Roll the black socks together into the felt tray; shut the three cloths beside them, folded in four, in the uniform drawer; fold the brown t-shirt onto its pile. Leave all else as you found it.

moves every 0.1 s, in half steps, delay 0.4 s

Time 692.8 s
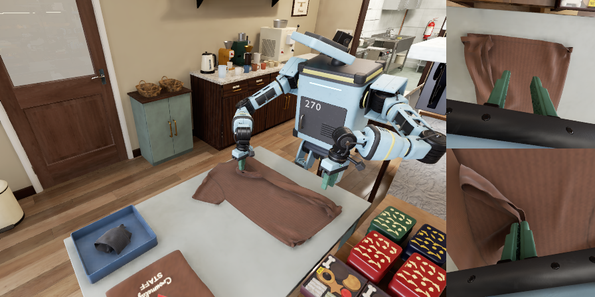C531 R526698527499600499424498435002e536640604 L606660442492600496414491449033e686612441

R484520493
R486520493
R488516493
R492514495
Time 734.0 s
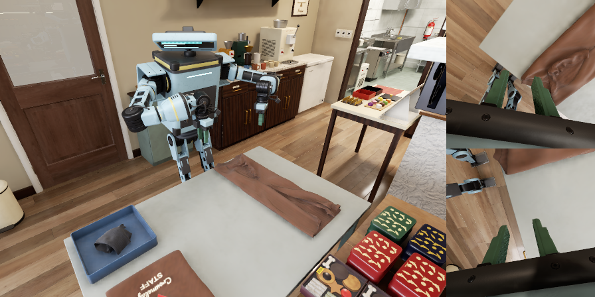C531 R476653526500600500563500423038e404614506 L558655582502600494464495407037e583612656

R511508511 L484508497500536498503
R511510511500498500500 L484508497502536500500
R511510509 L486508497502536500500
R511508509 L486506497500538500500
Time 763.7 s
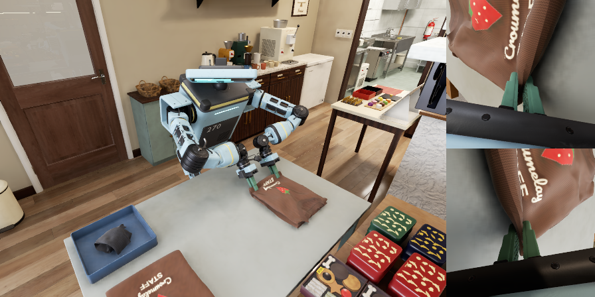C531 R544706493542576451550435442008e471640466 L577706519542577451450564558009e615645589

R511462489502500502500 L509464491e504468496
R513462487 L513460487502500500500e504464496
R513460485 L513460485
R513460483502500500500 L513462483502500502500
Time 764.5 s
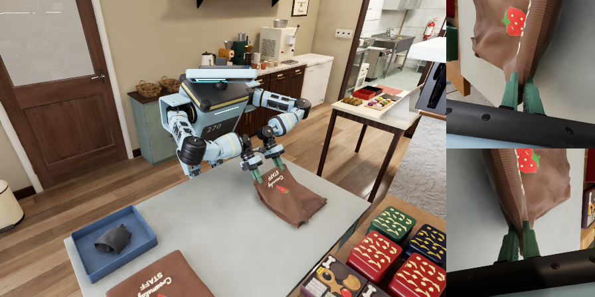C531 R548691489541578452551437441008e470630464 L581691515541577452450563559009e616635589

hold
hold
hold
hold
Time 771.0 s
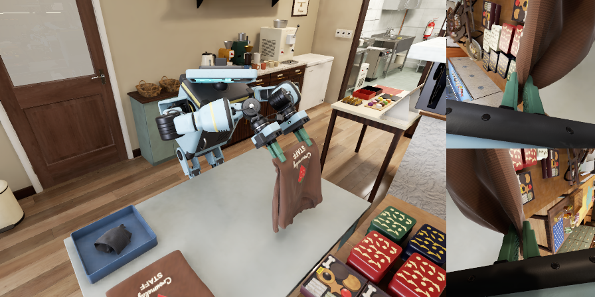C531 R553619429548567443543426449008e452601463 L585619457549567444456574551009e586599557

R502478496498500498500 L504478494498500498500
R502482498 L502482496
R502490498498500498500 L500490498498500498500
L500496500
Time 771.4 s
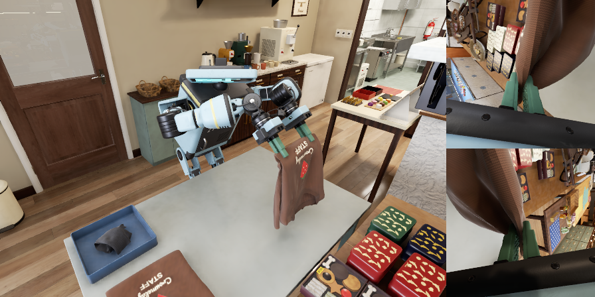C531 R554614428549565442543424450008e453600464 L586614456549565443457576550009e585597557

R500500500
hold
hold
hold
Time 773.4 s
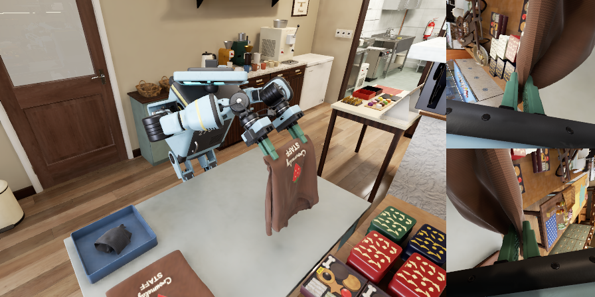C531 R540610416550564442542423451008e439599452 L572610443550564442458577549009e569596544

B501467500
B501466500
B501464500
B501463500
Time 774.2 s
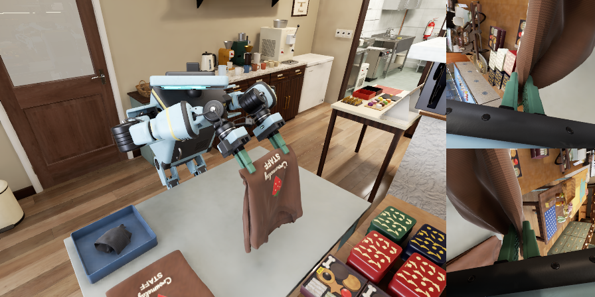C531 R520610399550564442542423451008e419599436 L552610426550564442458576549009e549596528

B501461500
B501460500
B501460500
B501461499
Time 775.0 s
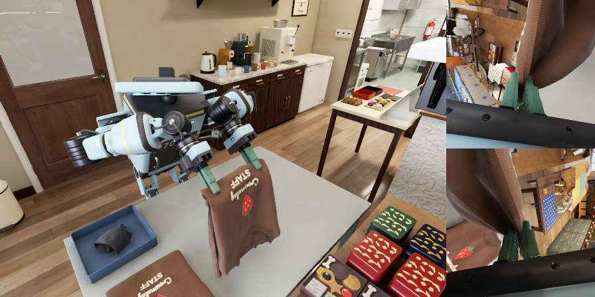C531 R494610376550564442542423451008e393599413 L526610404550564442458577549009e523596506

B501463500
B501464500
B501465499
B501467499
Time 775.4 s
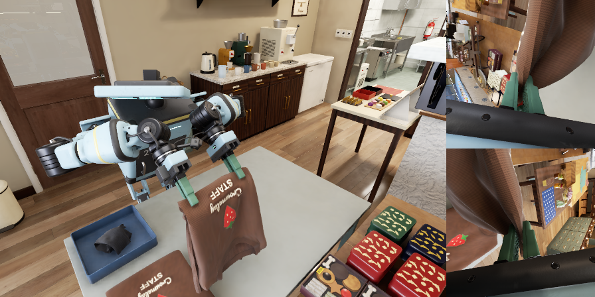C531 R478610364550564442541423451008e376599400 L511610391550564442458577549009e507596492

B501469500
B501470500
B500471500
B500473500
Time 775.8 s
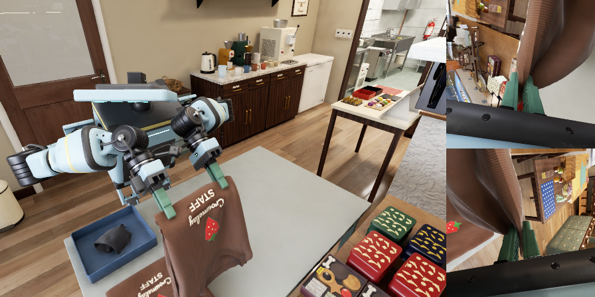C531 R468610355550564442541423451008e367599392 L500610382550564442458577549009e498596484

B501474500
B501476500
B501478500
B500481500
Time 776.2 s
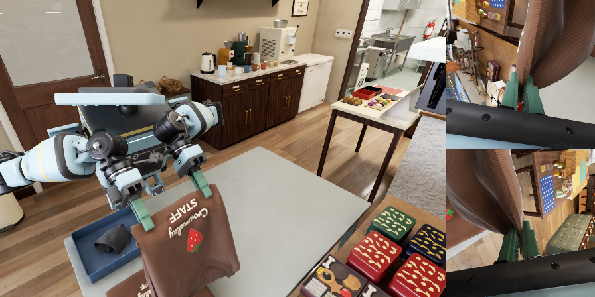C531 R457610346550564442541423451008e357599383 L490610373550564442458576549009e487596475

B500483500
B500485500
B501487500
B501489500
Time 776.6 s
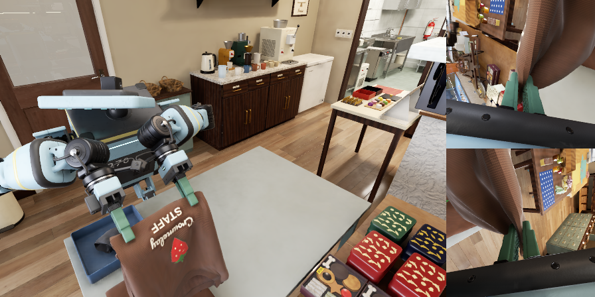C531 R449610339550564442541423451008e349599376 L481610366550564442458576549009e479596468

B500491500
B500494500
B500496499
hold
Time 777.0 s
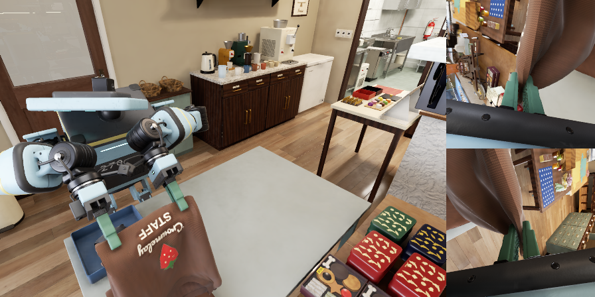C531 R443610334550564442541423451008e343599371 L476610361550564442458577549009e473596463

hold
hold
hold
hold
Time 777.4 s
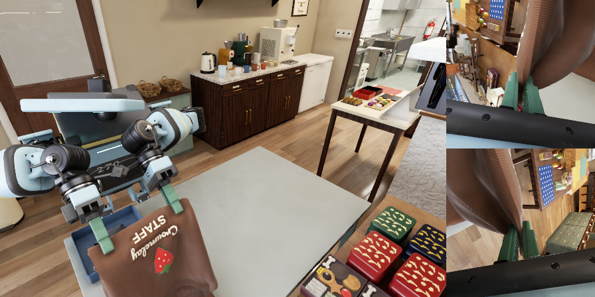C531 R441610333550564441541423451008e341599370 L473610360549564442458577549009e471596462

hold
hold
hold
hold
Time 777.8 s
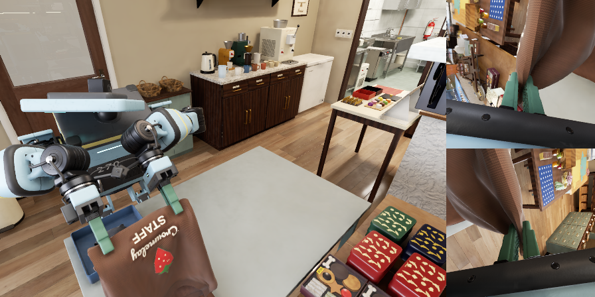C531 R441610333549564441541423451008e341599370 L474610360549564442458577549009e472596462

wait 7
R506502494498500498500 L507502492498500498500
R513504487496502498500 L513504485496502498500
R517506481496502498500 L520506479496502498500
R522504478494502496500 L524504476494502496500
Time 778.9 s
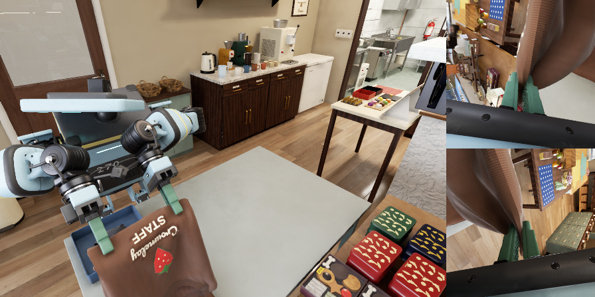C531 R441610333549564441541423451008e341599370 L474610360549564442458577549009e471596462

R522504474494502494500 L526504472492502493500
R524506474494502494500 L526506470492502493500
R524506472492502495500 L528506470494502494500
R526506472492502495500 L528508470494502496500
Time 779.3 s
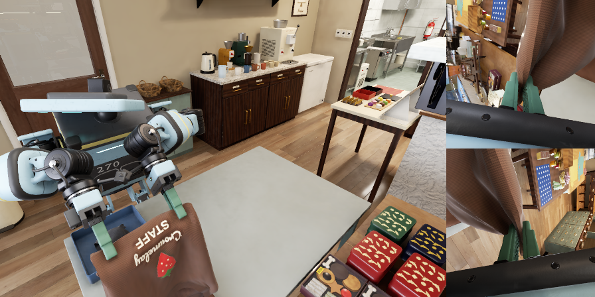C531 R445611329550562439539421452008e344600370 L478611356550562439461579548009e471598460

R524508474494502496500 L526508472492502495500
R522510476494502496500 L522508474492504495500
R517508481494502496500 L520508477494502496500
R513508485494502496500 L515510483496502496500
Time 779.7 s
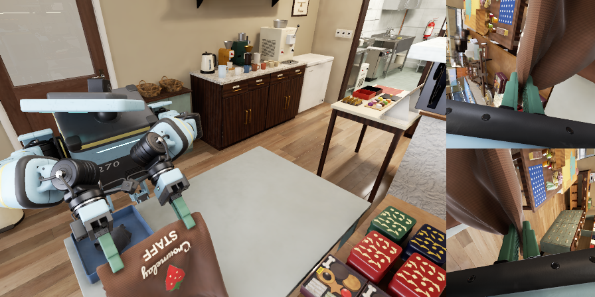C531 R451612323551557436536418455008e349602370 L484613349551557436464582545009e468601457

R511510487 L511510487496502496500
R509512489496502498500 L509510489496500498500
R509512491 L509512491496500498500
R507512492498500498500 L507514490
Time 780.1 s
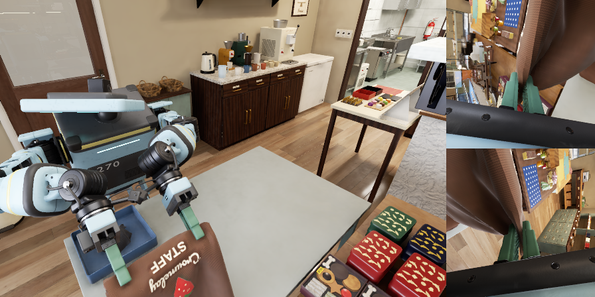C531 R454614318552554433533416458008e352604371 L488614344552554433467584543009e466603456

R505512492498500498500e500502500 L507514492498500498500
R505514492498500498500 L504512494
R504514496 L502514496498500498500
R502518498498500498500 L502516496
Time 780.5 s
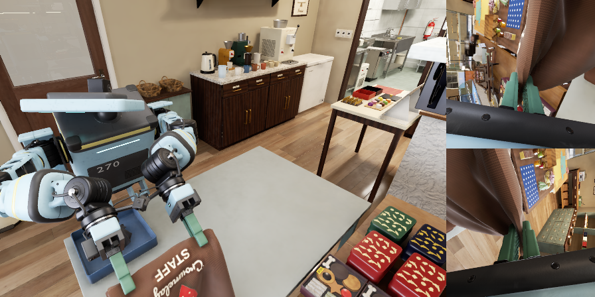C531 R456617316552552432532414459008e355606371 L490617342552551432469586541009e465606454

R500516498 L500514498
R498514500500500500500 L498514502
R498514504 L498516504
R498516506 L498516504
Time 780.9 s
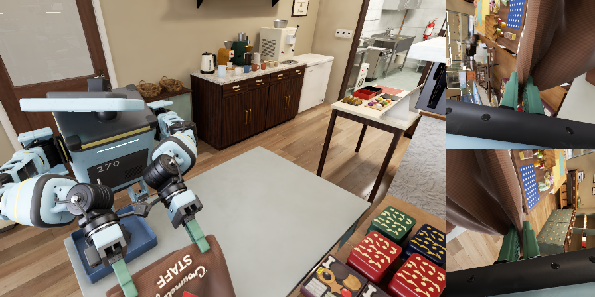C531 R457620315553551432531414460008e355607371 L491621341553550432469586540009e465608454

R496518504502500502500 L498516504500500502500
R494516504 L496516506502500502500
R491516509502500500500 L493516510
R489516515502500502500 L489516515502500500500e517496507
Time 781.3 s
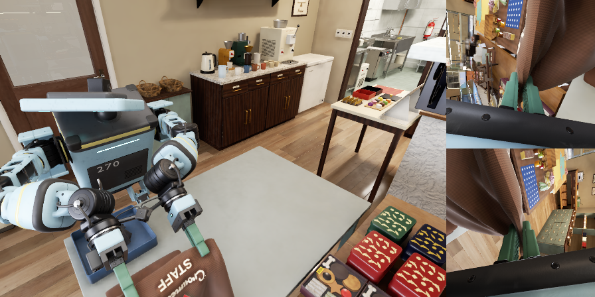C531 R457624315553550432531414460008e354609370 L491624341553550432469586540009e466609454

R482516523504500502500 L484516523504500502500
R478514528504500502500 L478516528506500504500
R474516532504500504500 L474518532506500504500
R471518534506500504500e472496494 L471518534506500504500
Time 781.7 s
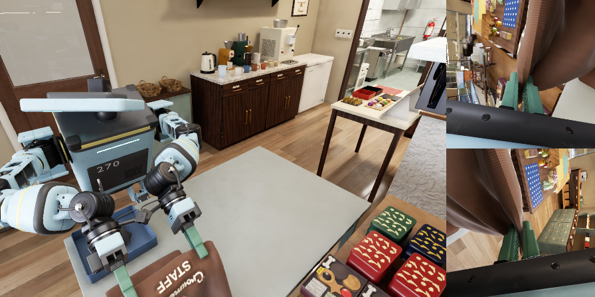C531 R456628317552552432532415459008e353610369 L489628342552552432468586541009e469611455

R473520534506500504500e472494496 L473520536506500504500e525498518
R473522534506500504500 L473520536506500504500e523494520
R471520536506500504500 L471520536504500502500
R469536538508500507500 L471536536506500504500
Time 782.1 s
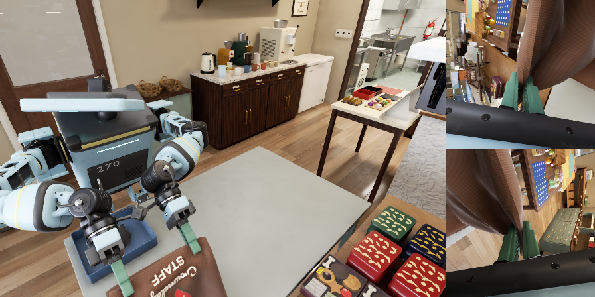C531 R451631323551555434534417456008e347611368 L484631349551556434466583544009e474610459

R469534538506500504500 L471534538506500504500
R469538540506500504500 L467538540508500505500
R469538538508500505500 L469538540508500505500
R471536536508500505500 L471536536506500504500
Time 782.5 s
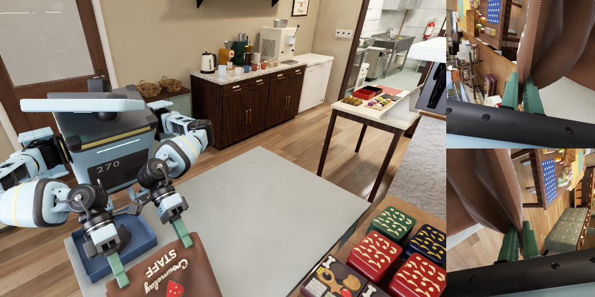C531 R443638332548561437537420452008e340612367 L477638358549560437463580548009e481611463

R476530530506500504500 L476530530506500504500
R482522523 L482522523e504502502
R491510511502500502500 L491512511502500502500e502496502
R496504504 L498504504
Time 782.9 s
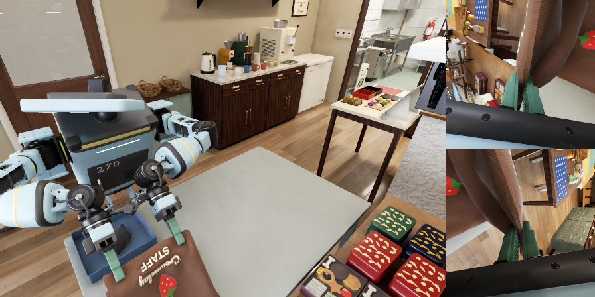C531 R438645339547564440539424449008e336614366 L471645365547564439461577551009e483613465

R500500500
hold
hold
hold
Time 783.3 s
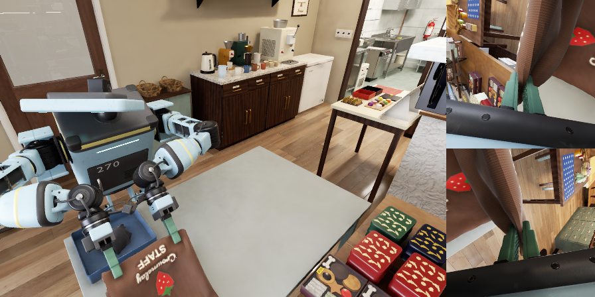C531 R434649343546567441541426447008e333615366 L468649369545567441459575553009e485613466

L500500500502500500500
R496506506 L496506504
R489518513502500502500e492500499 L489518513502500502500
R482532521504500504500e490504499 L482532523504500502500
R478540528506500504500e488510499 L478540528506500502500
R474544530506502504500 L476542530506500504500
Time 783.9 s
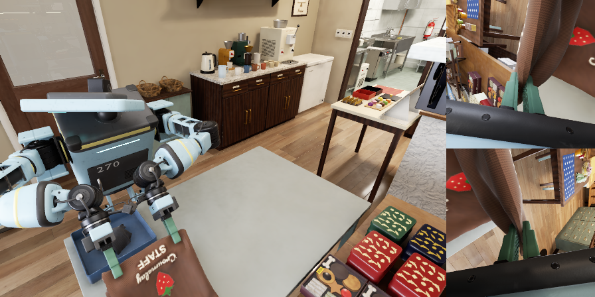C531 R434649344546567441541425447008e333616366 L468649369545567441459574553009e485613466

R472552532506502504500 L473552534506500504500
R476552532506500504500 L476552532506500504500
R478552530506500504500 L478550530506500504500
R480548525506500502500 L480548525
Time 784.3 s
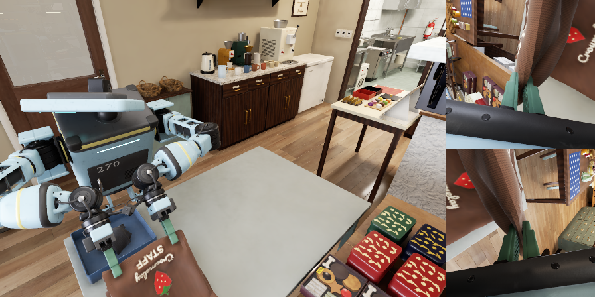C531 R431655348544569443542427446008e331616365 L464655374544569443458573555009e486616467

R482546521504500502500 L482546521504500502500
R485544519504500502500 L485546519506500502500
R485546519504500504500e498514500 L485546519504500502500
R487546515e500514500 L487544517504500502500
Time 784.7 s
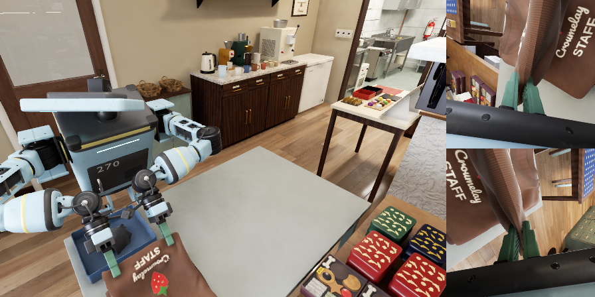C531 R426666355542572445544431443008e328621365 L459666380542572445456569557009e487621468

R489544515502500502500e498516500 L489544515504500504500e498518498
R489542513504500502500 L489542513e500516500
R491540511504500502500 L491540511502500502500
R491540509504500502500 L491538509504500502500
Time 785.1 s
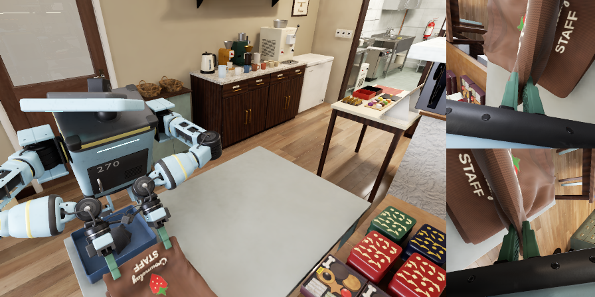C531 R422677359540575447546434441008e327626365 L455677385541574447455567559009e487627467

R493538508 L493538508504500502500
R494536506502500502500 L496536506504500502500
R496534506504500502500 L496536506
R496530506504500502500 L496530506502500502500
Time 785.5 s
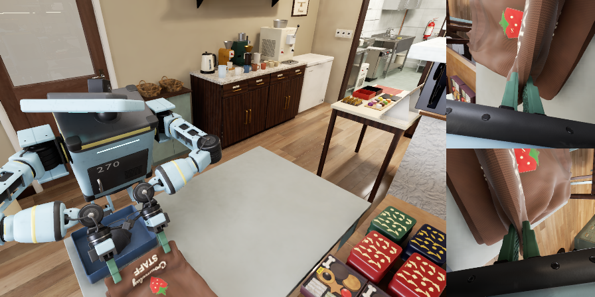C531 R419687362539577449547436439008e327631365 L453687388539576449453564561009e487632467

R496526504 L496524506502500502500
R498518504502500502500 L500516504502500502500
L500510502
R500504500 L502506500
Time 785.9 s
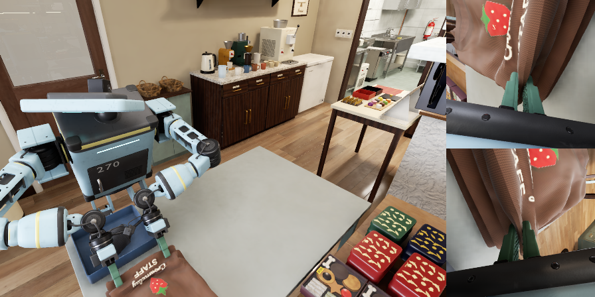C531 R418694363538578450547437438008e327634365 L452694389539578450453563562009e486636467

hold
hold
hold
R500502500500500500514 L502500502502500500515
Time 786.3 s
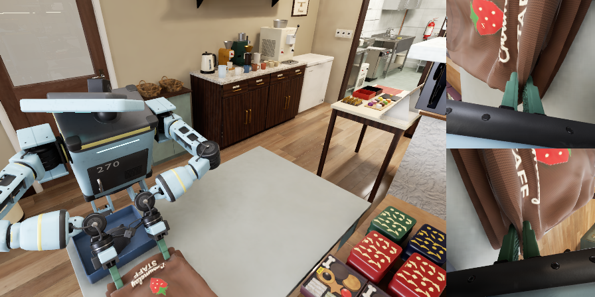C531 R418697364538579451548438438008e327635365 L451697390537578451452562562009e486638467

R498500502500500500511 L500498504502500500510
R498494502 L500496504
R498492504500500500506 L498494504500500500506
R498494504 L498494502
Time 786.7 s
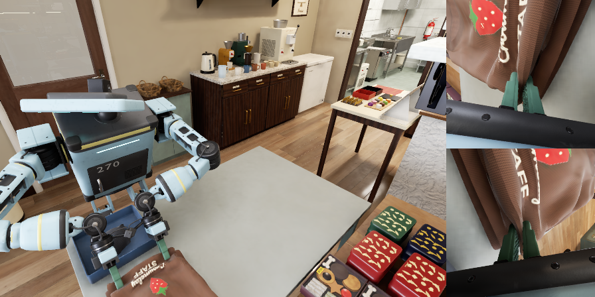C531 R418698364538578451548438438020e327636365 L451697390537579451452562562018e486638467

R498494502500500500508 L498494502500500500510
R498494502 L498494502
R498494504 L498492504
R493492508 L493490508
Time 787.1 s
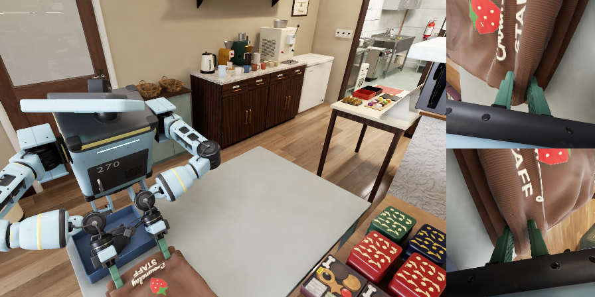C531 R417696365538578451548438438025e326635365 L451697391537579451452561562025e487637468

R489488511 L489490511
R487486517e494486500 L487488517e500488498
R484484521502500502503 L484484521500500500503
R480482525 L480480525502500500500
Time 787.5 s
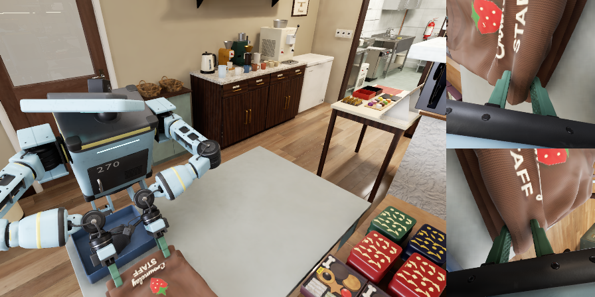C531 R417695366538578451548438438031e326635365 L450695391537579451452562562031e487637468

R480476527502500502500 L478476526502500502497
R478472526504500502500 L478472524504500502500
R480470525504500502500 L482470525506498502500
R484464521506500504500 L482464521506500504500
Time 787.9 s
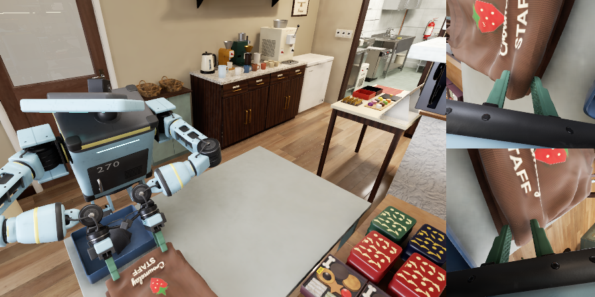C531 R413691370537579451548439437034e324632365 L446691396537579451452561563034e487634468

R487458517508500507500 L487458517508500505500
R489454515508500507500 L489454515508500507500
R489454513510500507500 L489454513508500507500
R491458509508500507500 L493460510508500505500e500472500
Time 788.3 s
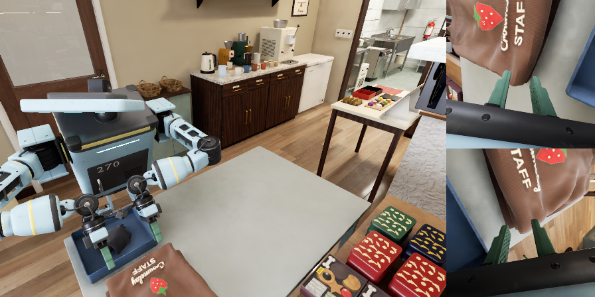C531 R409686375536581453549441436034e322630365 L442686401536581454450559564031e487632467

R495468508506500504500 L494468506508500505500
R498484504 L496482504
hold
hold
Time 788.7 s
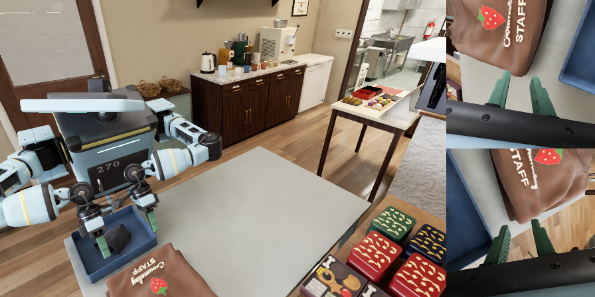C531 R406674379532586459552448432034e320623366 L440674405532585459448552568031e488626468

hold
R513510489504500504492 L513512489504500504495
R528522478510500507486e522500498 L526524478508500507488
R538532469513500509500 L536532471511500509500
R539536465513500511493 L539536467513500511494
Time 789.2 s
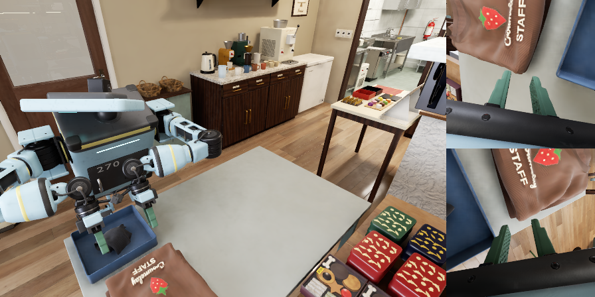C531 R406672379531586460553450431034e320621366 L439672405531587461447550569031e488624468

R534538468513500511500 L534540470513500511500
R528538474511500509500 L528538474511500509500
R519536481510500507500 L517536481510500507500
R511534489508500505500 L509534489508500505500
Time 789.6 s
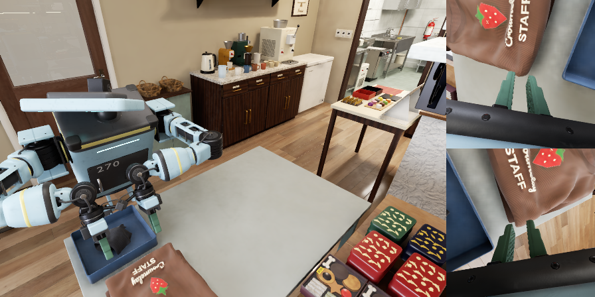C531 R411676375527590466555456429020e325622365 L444676401527590465445544571019e489627469

R504532494 L504532494506500504500
R502530496502500502500 L504530496
R502528498502500502500 L502528498
R500528498 L500528498500500500500
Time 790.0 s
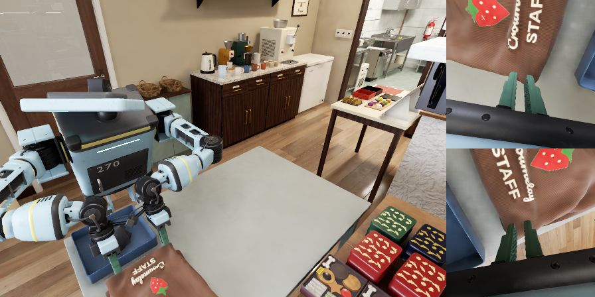C531 R417685369520595474558467425013e332626365 L450685395520594474442533575013e488632469

R500526500 L500526500
R500524500e502504500 L500524500
R500518500 L500518500
R500508500 L500510500
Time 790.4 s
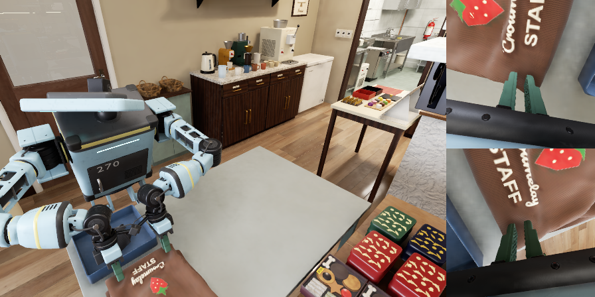C531 R418692368518596477558471424013e333629365 L451692394518595477442530576013e488636468

R500494500 L500494500
R498478500 L500478502e504482498
R498462502 L498460502e504472498
R498450504500500500514 L498448504500500500514e504470500
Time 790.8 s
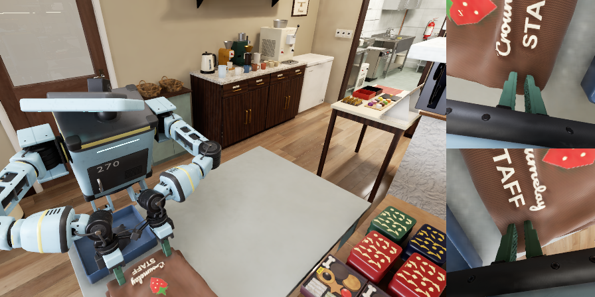C531 R418697368518596477558471424013e334631365 L451697394518596477442530576013e487638468

R495436508498500498500 L493436508498500500500
R487430515496500498519 L489432515498500498524
R480422523494500496500 L482422523494500496500
R478418528494500496514 L478418526492500493514
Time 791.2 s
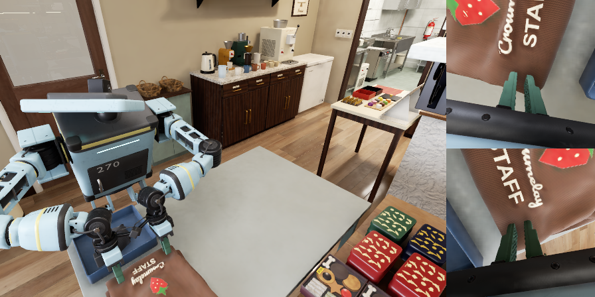C531 R418691368518596476558470424015e333627365 L451691394518595476442530576013e488633468

R480428527494500496500e482462503 L480428525494500494500
R485444519494500496500 L484444521496500496500e504462504
R491470509 L491470511
hold
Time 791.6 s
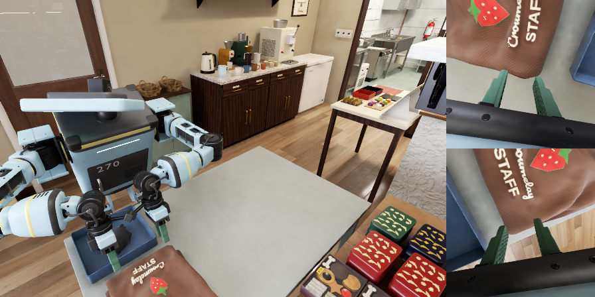C531 R415677371520594474558467425042e330622365 L448677398520594474442533575041e489628469

L500502498500500500500
hold
R498498500500500500509 L502498502500498500509
R488488497500504500500 L505488514500494502500
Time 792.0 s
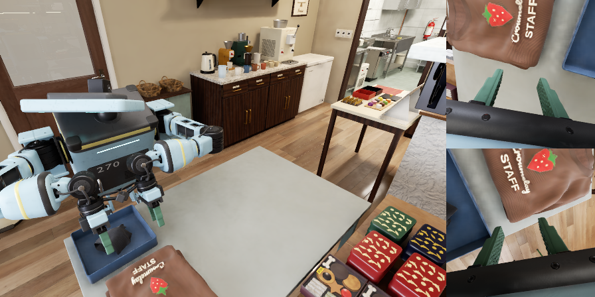C531 R412665376523593470556462427055e327616366 L445665402523593471444537574055e489620470

R478478494502510502515 L508478529502490502512
R467468491504516502500 L513468543504486502500
R461462489506518502509 L516460551504482504509
R455456487506520502500 L518456557504480504500e520466532
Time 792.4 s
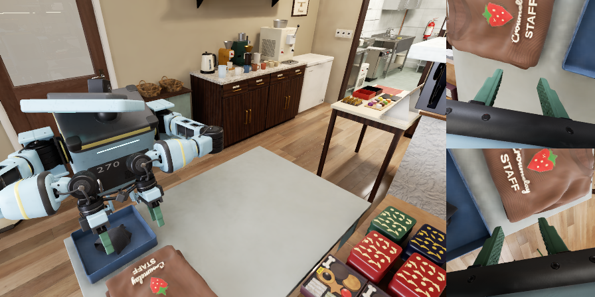C531 R411664376523593470556463426064e326615366 L445664402523593471443537573064e490620470

R451454486506522504509 L520454560506478504509e519442540
R449450486506522504500 L519452562506478506500e519430546
R451454486506522504509 L517454563506478506509
R455456487506520502500 L518456559506478504500e513452545
